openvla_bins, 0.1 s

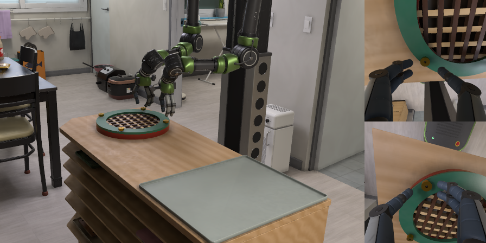R -196 -95 2180, -4 95 32, 80 22 -56, 48, tips 0 -34 145, 12 32 147, -12 31 146. L -73 -48 1995, -3 95 32, -43 -30 85, 50, tips 0 34 146, 12 -33 147, -12 -33 146. Base. Camera 1527, 3 -95 -32

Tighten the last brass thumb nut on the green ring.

128 115 139 128 128 128 100 128 128 128 128 128 128 128 128 128 142 125 120 128 128 128 100 128 128 128 128 128 128 128 128 128 128 128 128
